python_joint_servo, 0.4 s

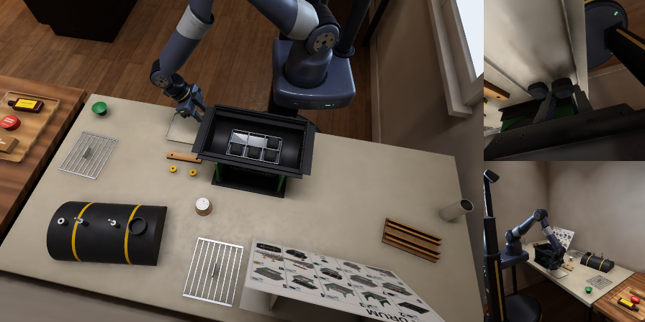R joints 74 60 82 14 69 17, 212 -352 815, 9 52 -85, -98 18 0, 37. Torso joints 521. Base. Camera 818 -218 1630, -47 0 -88, -3 100 1
arm.servo_j([1.298, 1.043, 1.423, 0.249, 1.201, 0.298])
arm.gripper.move(0.037)
torso.move(0.521)
base.move(0.000, 0.000, 0.000)

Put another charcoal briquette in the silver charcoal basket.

arm.servo_j([1.311, 0.984, 1.347, 0.216, 1.340, 0.301])
arm.gripper.move(0.000)
